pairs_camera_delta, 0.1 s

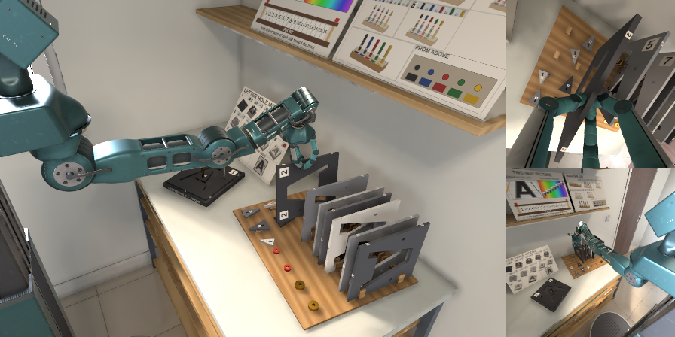R 166 -13 1151, 25 83 50, 39 38 -84, 1, tips 0 -15 152, 5 3 151, -5 3 150. Base. Camera 1713, 1 -83 -55

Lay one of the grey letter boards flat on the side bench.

position x=-5 y=-19 z=-8 rotation rx=+3.3 ry=+2.7 rz=-0.8 grip=+38 thumb thumb_x=+0 thumb_y=+33 thumb_z=-23 index index_x=-35 index_y=-20 index_z=-36 middle middle_x=+33 middle_y=-19 middle_z=-33 | base forward=+0 left=+0 turn_left=+0.0
